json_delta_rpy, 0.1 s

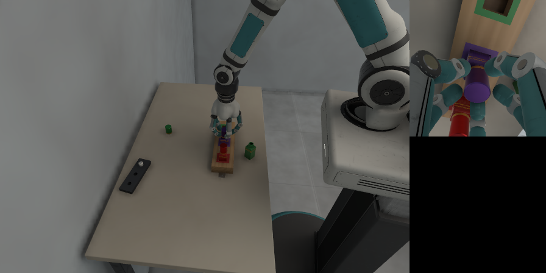R 474 -67 96, -1 -1 -100, -90 44 0, 35, tips 0 -26 147, 24 -8 147, 15 21 146, -15 21 147, -24 -8 146. Base. Camera 322 670 771, 22 -69 -68, -96 -29 -2

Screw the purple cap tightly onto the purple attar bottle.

{"arm": {"position": {"x": 0.0, "y": 0.0, "z": -0.5}, "rotation": {"roll": 0.3, "pitch": -0.5, "yaw": 0.3}, "grip": 0.21, "thumb": {"thumb_x": 0.0, "thumb_y": 1.8, "thumb_z": 0.3}, "index": {"index_x": -1.8, "index_y": 1.0, "index_z": 0.0}, "middle": {"middle_x": 0.2, "middle_y": -1.0, "middle_z": 0.0}, "ring": {"ring_x": 0.6, "ring_y": -1.7, "ring_z": -0.1}, "little": {"little_x": 1.8, "little_y": 0.5, "little_z": -0.4}}}
